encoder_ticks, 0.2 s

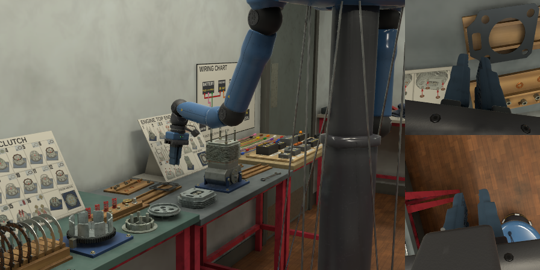R joints 32 -14 143 1 -98 20, 364 -390 1064, 44 -26 -86, -74 -65 -18, 17. L joints 25 20 75 -9 -95 8, 498 448 887, -7 13 -99, -55 82 15, 13. Torso joints 783. Base. Camera -1556 812 1349, 96 -23 -17, -23 -97 0
2411,1887,3673,2055,937,2274,17,2334,2276,2897,1950,967,2136,13,783,0,0,2048

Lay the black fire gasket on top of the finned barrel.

2411,1887,3673,2055,937,2274,17,2355,2295,2813,1980,1022,2243,13,783,0,0,2048
